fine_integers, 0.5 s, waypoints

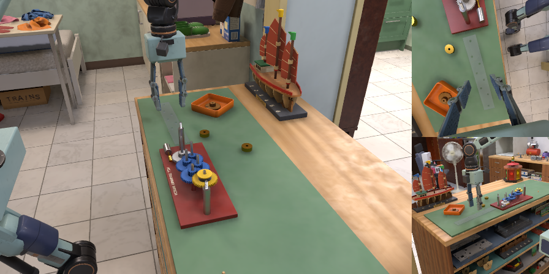R 494 170 79, 0 -1 -100, -100 -4 0, 56. Base. Camera 378 -682 465, 21 83 -51, 97 -26 -2
49355,17008,7914,22668,-21691,63,5630,0,0,0

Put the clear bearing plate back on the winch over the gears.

49321,17073,3494,22659,-21692,61,5630,-17,1,1
